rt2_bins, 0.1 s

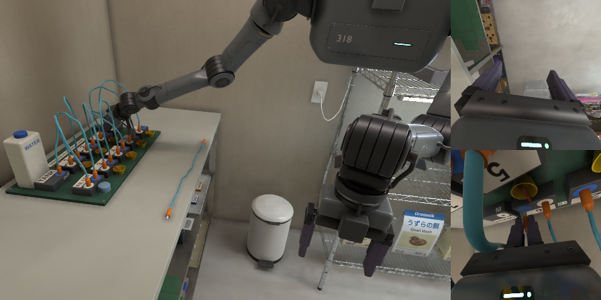R 26 -922 77, -12 -72 -68, 99 -14 -3, 12. L 534 -31 226, 0 0 -100, 0 100 0, 94. Base. Camera 905 -124 590, -84 -25 -48, -32 95 6

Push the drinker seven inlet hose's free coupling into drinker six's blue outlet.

0 127 129 124 128 128 128 255 128 128 128 128 128 128 0 128 128 128
